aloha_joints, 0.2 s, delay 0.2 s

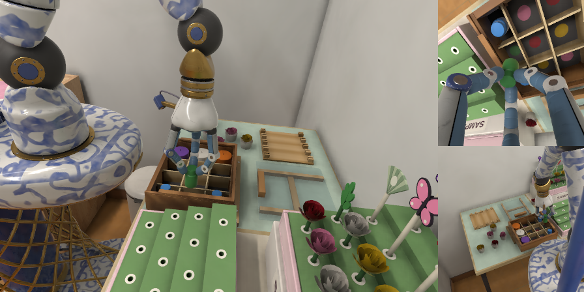R joints -32 13 -34 134 -1 35 -34, 374 -36 916, 0 -14 -99, 84 54 -8, 17, tips 0 -19 147, 11 6 146, -15 9 146. Torso joints 524. Base. Camera 441 -452 1247, -3 83 -55, 99 9 8
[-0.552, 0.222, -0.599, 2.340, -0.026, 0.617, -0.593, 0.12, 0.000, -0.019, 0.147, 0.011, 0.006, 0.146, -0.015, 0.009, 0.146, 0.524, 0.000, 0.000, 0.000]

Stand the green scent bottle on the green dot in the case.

[-0.523, 0.265, -0.581, 2.348, 0.009, 0.570, -0.626, 0.01, 0.000, -0.013, 0.145, 0.005, 0.002, 0.143, -0.008, 0.004, 0.143, 0.524, 0.000, 0.000, 0.000]
